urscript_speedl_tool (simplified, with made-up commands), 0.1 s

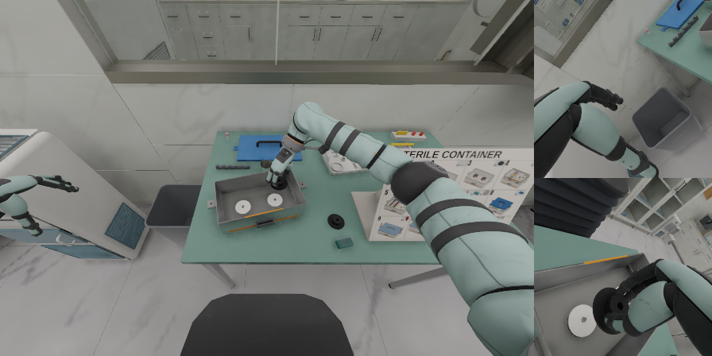R 42 455 349, 0 100 -1, -77 0 -64, 22, tips 13 22 104, 18 57 105, 4 57 105. L -439 329 181, 1 100 0, 0 0 -100, 81, tips 13 10 103, 18 -89 104, 3 -90 105. Base. Head 0 44. Camera 580, 0 78 62, 100 0 0

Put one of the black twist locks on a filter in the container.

right: speedl(in_tool([-0.008, 0.027, 0.037, 0.00, 0.00, -0.17]), a=5)
right: rq_move(231)
right: set_thumb([0.000, 0.000, 0.000])
right: set_index([0.000, 0.000, 0.000])
right: set_middle([0.000, 0.000, 0.000])
left: speedl(in_tool([0.000, 0.000, 0.000, 0.00, 0.00, 0.00]), a=5)
left: rq_move(0)
left: set_thumb([0.000, 0.000, 0.000])
left: set_index([0.000, 0.000, 0.000])
left: set_middle([0.000, 0.000, 0.000])
set_base([0.000, 0.000, 0.00])
set_head([0.00, 0.00])
